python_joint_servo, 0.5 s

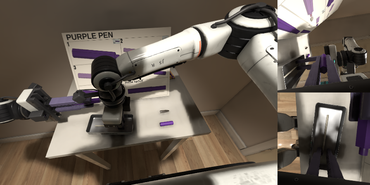R joints 99 7 -101 106 -84 78 15, 338 33 18, 0 0 -100, 99 -14 0, 17. L joints 91 72 -122 107 11 57 144, 380 127 131, 0 -100 0, 0 0 100, 15. Torso joints 328. Base. Head -8 50. Camera 146 -11 433, 64 -9 -77, -14 -99 0
right.servo_j([1.725, 0.125, -1.764, 1.852, -1.468, 1.365, 0.267])
right.gripper.move(0.017)
left.servo_j([1.586, 1.252, -2.130, 1.875, 0.201, 1.001, 2.509])
left.gripper.move(0.015)
torso.move(0.328)
base.move(0.000, 0.000, 0.000)
head.move(-0.139, 0.874)

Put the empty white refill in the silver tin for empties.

right.servo_j([1.778, 0.151, -1.706, 1.860, -1.400, 1.417, 0.257])
right.gripper.move(0.020)
left.servo_j([1.583, 1.244, -2.126, 1.877, 0.205, 0.991, 2.507])
left.gripper.move(0.008)
